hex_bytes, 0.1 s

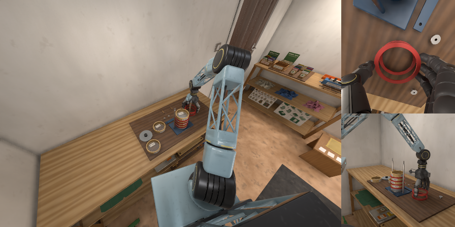R 203 819 812, 0 100 0, -82 0 57, 117, tips 0 -73 176, 30 62 178, 0 68 178, -30 59 179. Head -17 48. Camera 884, 0 74 67, 100 0 0

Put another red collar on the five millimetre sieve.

8088046DA800800800540800800800800800800800800800800800800800800
